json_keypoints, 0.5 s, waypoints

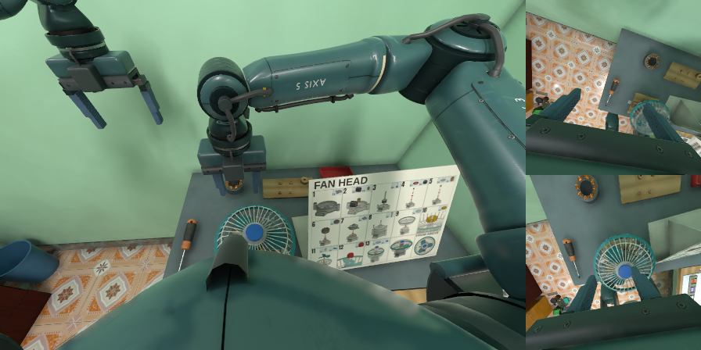R 347 7 1067, 1 0 -100, -4 -100 0, 60. L 490 229 1167, 0 0 -100, 0 -100 0, 110. Base. Head -8 48. Camera 107 -11 1370, 66 -9 -74, -14 -99 0
{"right": {"points": [346.5, 6.7, 1187.1, 349.0, 46.8, 1067.1, 345.8, -33.4, 1067.0]}, "left": {"points": [490.5, 229.1, 1286.9, 490.5, 164.0, 1167.0, 490.5, 294.0, 1166.9]}, "base": [0.0, 0.0, 0.000], "head": [-0.141, 0.836]}

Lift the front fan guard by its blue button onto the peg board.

{"right": {"points": [293.3, -16.1, 1111.5, 296.7, 24.0, 991.5, 291.0, -56.0, 991.4]}, "left": {"points": [490.7, 229.2, 1286.7, 490.7, 164.1, 1166.8, 490.7, 294.1, 1166.7]}, "base": [-0.1, 0.0, 0.000]}
